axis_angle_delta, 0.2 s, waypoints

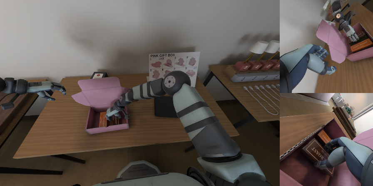R 447 131 843, -1 1 -100, -6 100 1, 45, tips 13 3 105, 18 60 105, 3 61 104, -11 60 102. L 500 378 1053, 11 -18 -98, -49 85 -21, 44, tips 13 -11 104, 18 -68 105, 3 -68 105, -10 -69 102. Base. Camera 132 -6 1454, 64 -8 -76, -11 -99 0

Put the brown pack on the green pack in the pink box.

right position: 0.0 0.0 -1.0; rotation: 0.13 -0.96 -0.24 0.2; gripper: 3.0; thumb: 0.0 1.6 0.0; index: -0.1 -0.7 -0.1; middle: 0.0 -0.2 0.0; ring: 0.0 -0.3 0.0
left position: 0.0 0.1 0.0; gripper: 4.5; thumb: 0.0 0.0 0.0; index: 0.0 0.0 0.0; middle: 0.0 0.0 0.0; ring: 0.0 0.0 0.0
base: 0.0 0.0 0.0
